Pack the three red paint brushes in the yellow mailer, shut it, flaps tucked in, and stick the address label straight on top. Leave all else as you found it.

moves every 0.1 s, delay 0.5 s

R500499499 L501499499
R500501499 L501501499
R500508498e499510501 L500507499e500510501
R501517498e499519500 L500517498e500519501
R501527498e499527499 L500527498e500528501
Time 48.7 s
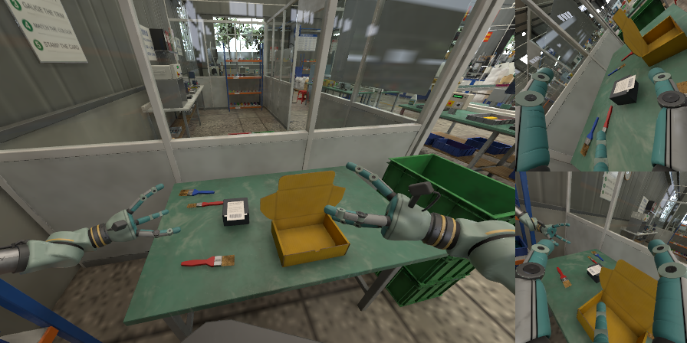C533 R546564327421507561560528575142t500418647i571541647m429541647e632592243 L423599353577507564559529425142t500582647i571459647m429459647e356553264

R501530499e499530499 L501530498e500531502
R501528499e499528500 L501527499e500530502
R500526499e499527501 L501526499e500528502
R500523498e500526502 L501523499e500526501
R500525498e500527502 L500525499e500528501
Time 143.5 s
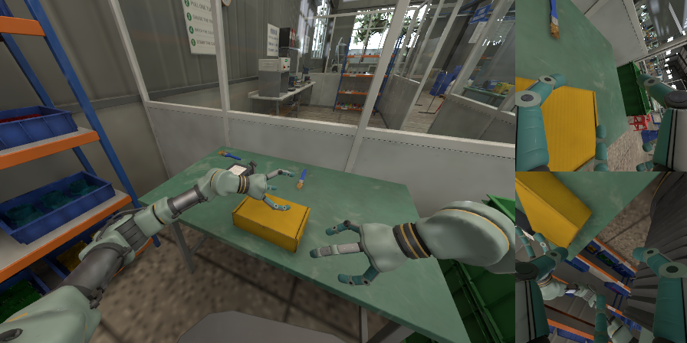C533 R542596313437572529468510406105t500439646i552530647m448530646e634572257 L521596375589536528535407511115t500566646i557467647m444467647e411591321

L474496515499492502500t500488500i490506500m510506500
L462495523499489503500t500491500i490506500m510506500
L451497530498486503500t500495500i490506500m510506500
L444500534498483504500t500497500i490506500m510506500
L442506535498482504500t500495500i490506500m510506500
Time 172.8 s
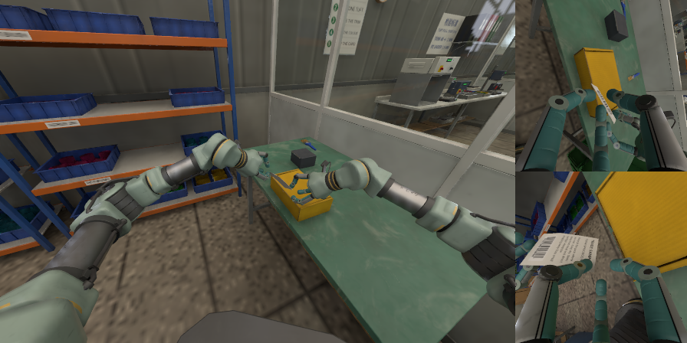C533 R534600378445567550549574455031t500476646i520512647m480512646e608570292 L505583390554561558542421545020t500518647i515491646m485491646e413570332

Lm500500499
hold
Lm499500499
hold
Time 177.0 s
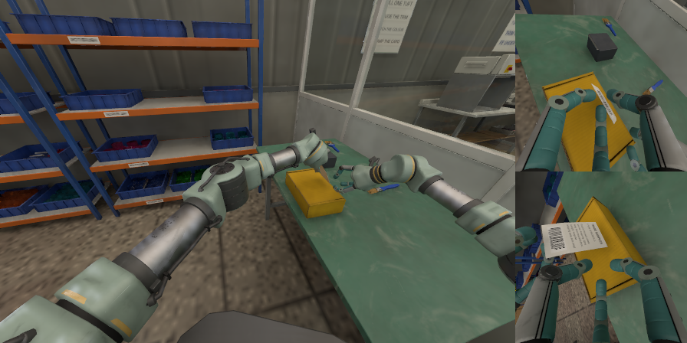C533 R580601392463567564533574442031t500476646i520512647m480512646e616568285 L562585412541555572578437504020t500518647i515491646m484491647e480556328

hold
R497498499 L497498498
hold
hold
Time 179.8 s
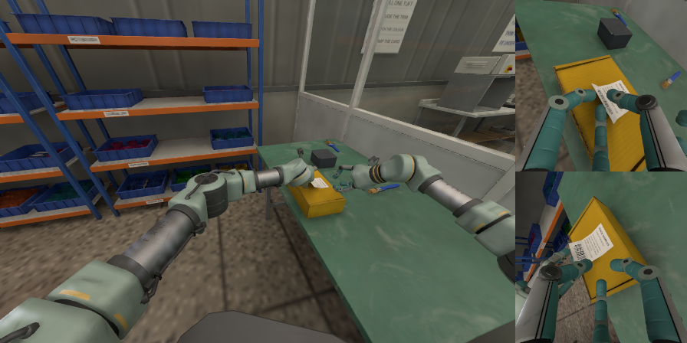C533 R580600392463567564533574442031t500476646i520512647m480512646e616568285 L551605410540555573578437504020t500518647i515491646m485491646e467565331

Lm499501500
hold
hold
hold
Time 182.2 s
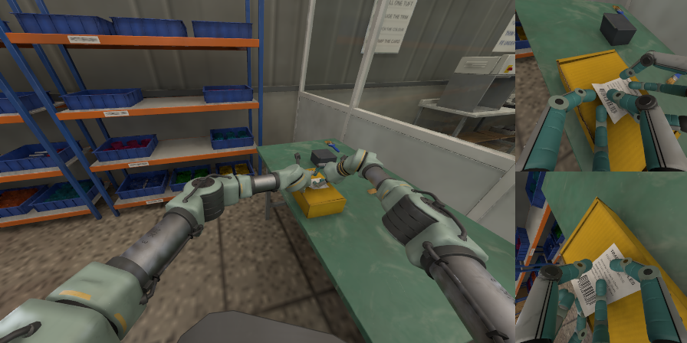C533 R568613415468573561534569435030t500476646i520511646m480511646e577565309 L549609409540555573578437504020t500518647i515491646m484491646e464568331

R497489494i502506502m497504502e519501496
R495484492i502506502m497504502e530501493
R488482487m498502501e539501488
R481484482i500499500m500500499e538503486
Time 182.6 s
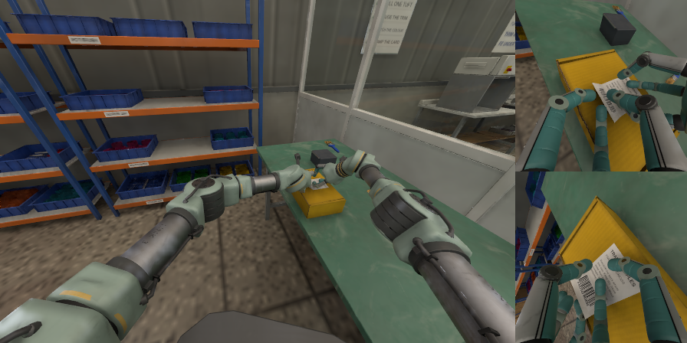C533 R568614416468573561534569436028t500476646i520508645m481510645e572564311 L550609409540555573578437504020t500518647i515491646m484491647e464569332

R479493481m501499499 L498497497
R481499484 L497497497
R487506489 L495498498
R492508494m500499500 L495499498
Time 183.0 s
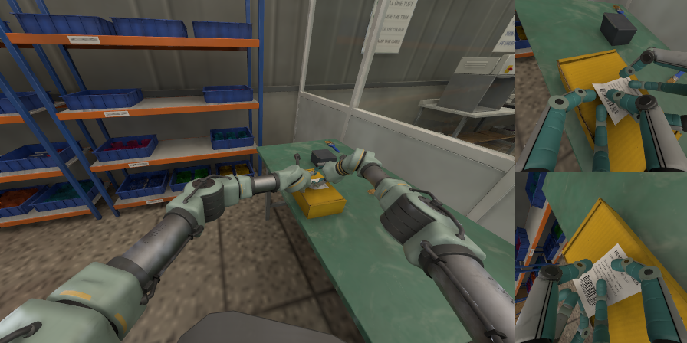C533 R567611415469573561534568435034t500476646i521514647m478513648e577564309 L549610409540555573578437504020t500518647i515491646m485491647e464569331

R496508496
R498508498
R498508498
R498508498 Lm500501499
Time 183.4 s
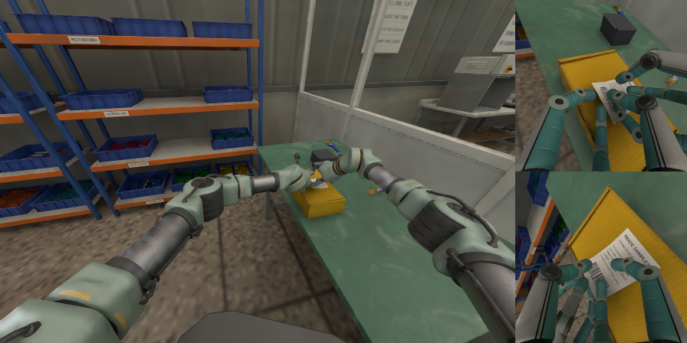C533 R561609411469573561534568435033t500476646i521513647m479513647e588565305 L549609409540555573578437504020t500518647i515491646m485491647e464568332

R498507497m499503501
R498506498m498505501 Lm501503499
Rm497506502 Lm502505498
R498505498i499501500m496507503
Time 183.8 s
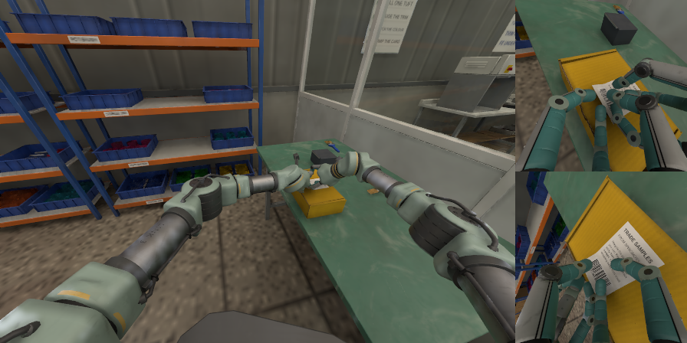C533 R560612410468573561534568435031t500476646i521513647m480510646e589567304 L548610409540555573578437504020t500518647i515491646m484490647e463568332

Rm495508503 Lm503506498
Rm495510504 Lm503507497
Ri500502500 Lm504508497
Rm494511504
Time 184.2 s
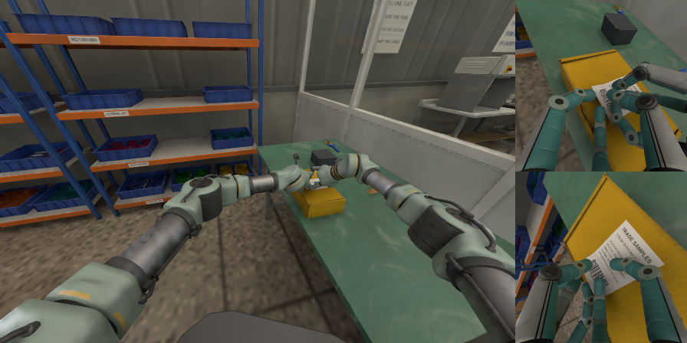C533 R560613410468573561533569435029t500476646i521511647m482507645e589568304 L548610409540555574578437504022t500518647i515491646m483487648e463569332

Rm493513504 Lm504509497
Ri500502500 Lm505509496
Rm492514504 L499497498m505510496
R497505498m491515505 L498497498m505510496
R496506498m491516505 L497497498500500499500m505511496
R495506497m490517505 L496497498
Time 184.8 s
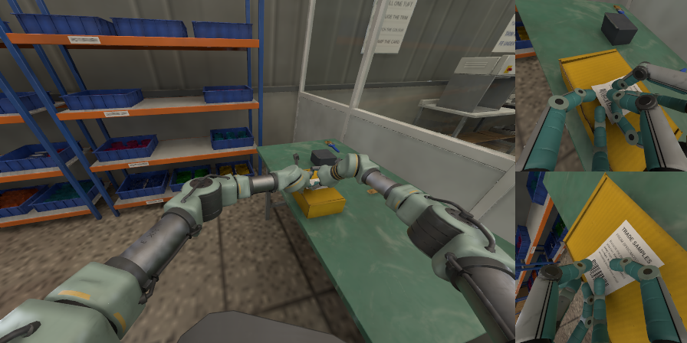C533 R560613410468573561533569435028t500476646i520511646m482507645e589568304 L548610409540555574578437504022t500518647i515491646m483488648e463569332

R495507497i501500500m489517505 L494496497m506511495
R495507497m488518505 L493496497
Ri500499500m488518505 L492496497m507510495
Rm487519505 L493496497m508510494
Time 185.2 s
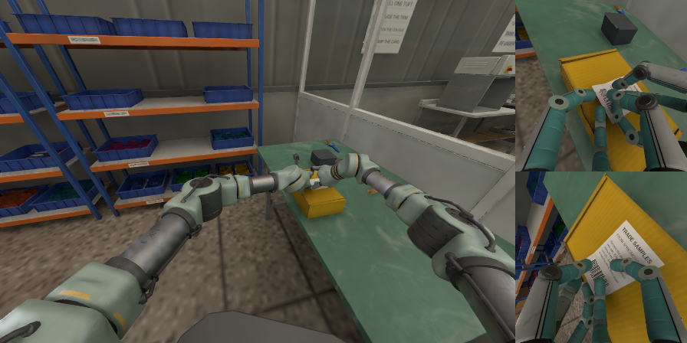C533 R560613410468573561533569435028t500476646i520512646m482508645e589568304 L548610409540555573578437504022t500518647i515491646m483488647e463569332

Rm487519505 L494496497m509509494
Rm488518504 L495496498m507506496
L495500499m498495502
Lm496492504
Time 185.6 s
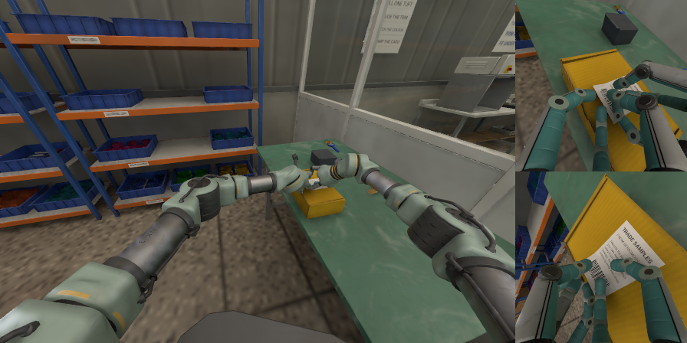C533 R560613410468572561533569435029t500476646i521513646m482509645e589568304 L547610409540555574577437504021t500518647i515491646m482490648e461569332

Lm496493503
Rm489515503
L499500499
hold
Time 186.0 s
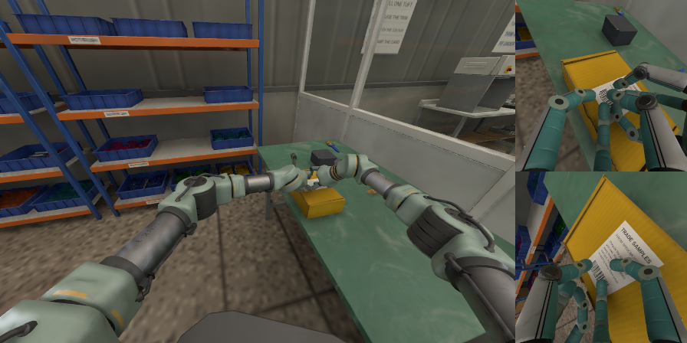C533 R560613411468573561533569435031t500476646i520511646m479513647e589568305 L546609409541554574577437504015t500518647i515491646m489499643e459568333

Rm489515504
Rm490514504
Ri501501501 L500499500
L500500500
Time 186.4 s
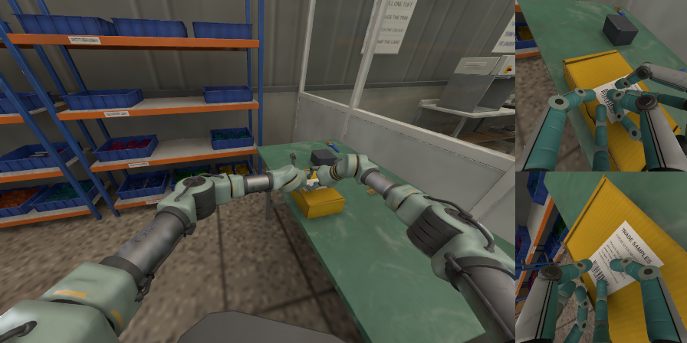C533 R560613411468572561533569436032t500476646i520512646m479513647e589568305 L545609409540554573577437504019t500518647i515491646m485491646e459568333

hold
Rm490513504
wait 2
R497503498t500491500i510506501m482518503 L496496497500501500500t500508500i508496500m492496500
R497499498t500486500i517510500m475521501 L491493494500503500500t500515500i514493500m487492500
R498491498i518511500m472522500 L483487489500506500500
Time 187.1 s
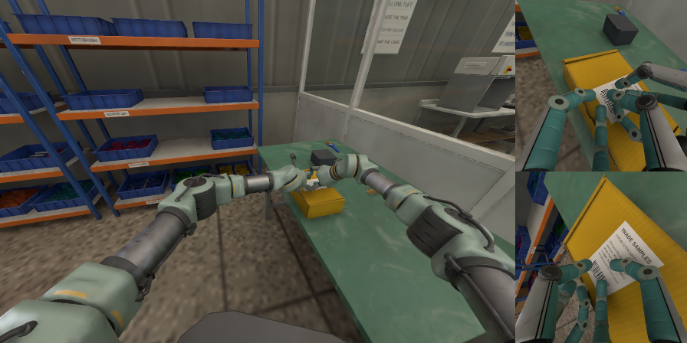C533 R560613411468572561533569436032t500476646i520511646m479513647e589568305 L545609409540554573577437504019t500518647i515491646m485491646e459569333

R499483496i515510499m475521499 L475481482500509500500
R507472491i510507499m481517499 L467474476500511500500i503498500
R516462485t500499500i499500500m489511499 L461470472500513500500
R528454479i494497501m505495500 L461470471500513500500
R535454475i493496501m514486500 L465473473500513500500
R536457475m515486500 L474479479500510500500
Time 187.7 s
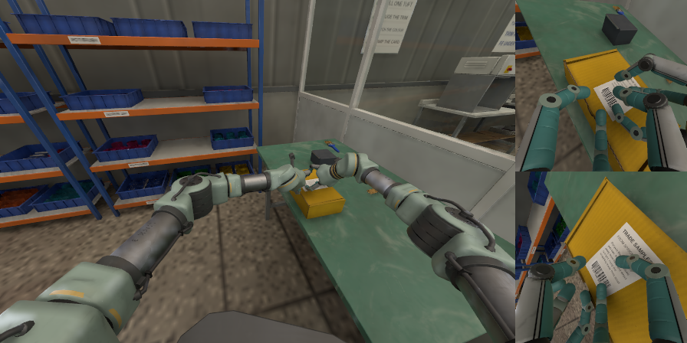C533 R559612411468572561533569436051t500466647i529516646m471517647e589567305 L544608408542555573577437503039t500529647i523487646m477486646e455568333

R533463477m510490500 L482486486500507500500
R525472482i499499500 L491492492
R517480488m503498500
R509489492
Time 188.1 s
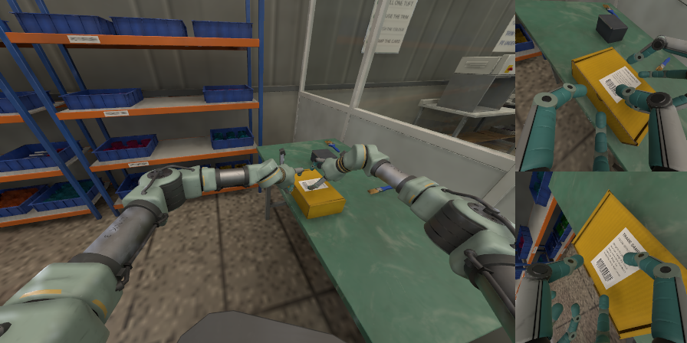C533 R564603407468573561534568435078t500462647i537522646m451534647e596562301 L532600399551554567577437492050t500533647i528484646m472483646e437562334

hold
hold
hold
hold
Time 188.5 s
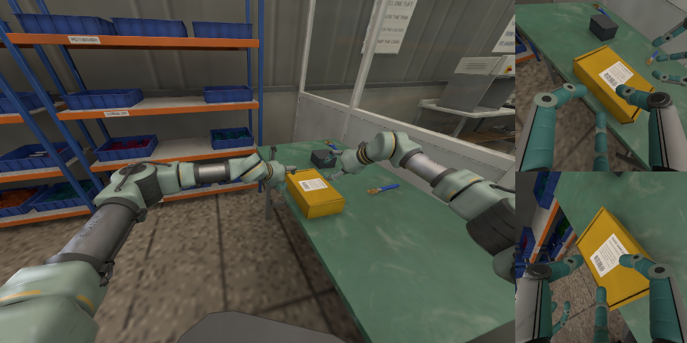C533 R575590400469573561534569435061t500462647i533519647m466520647e606555295 L526594394557554562576437485050t500533647i528484646m472483646e426559333

hold
hold
hold
hold
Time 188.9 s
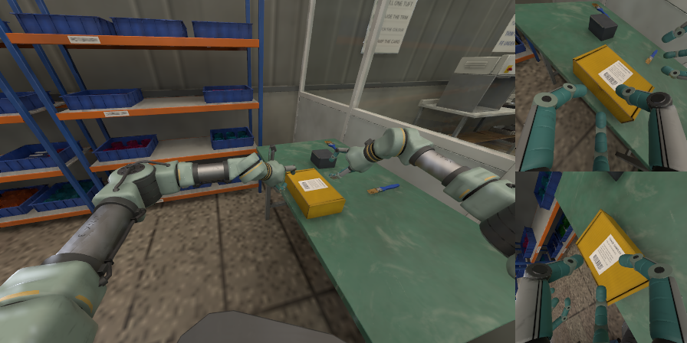C533 R577588399468573561534568435060t500462647i533519647m467519647e608554293 L525594394557554561576437485050t500533647i528484646m472483646e425559333

hold
hold
hold
hold
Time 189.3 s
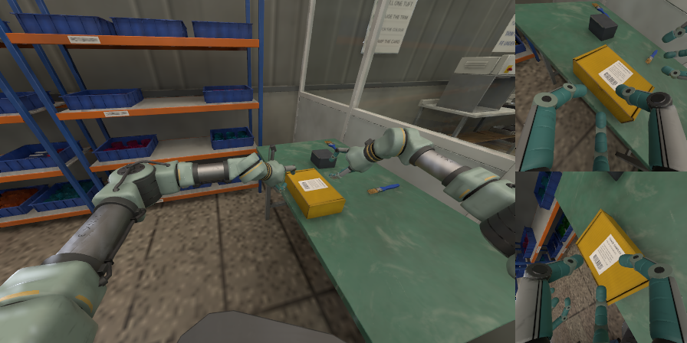C533 R577588399468573561534568435060t500462647i533519647m467519647e608554293 L525594394557554561576437485050t500533647i528484646m472483646e426559333

hold
hold
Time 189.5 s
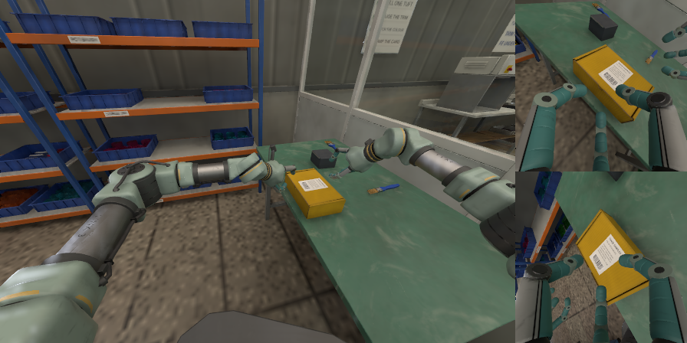C533 R577588399468573561534568435060t500462647i533519647m467519647e608554293 L525594394557554561576437485050t500533647i528484646m472483646e426559333

L499498499
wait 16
R499498499
done
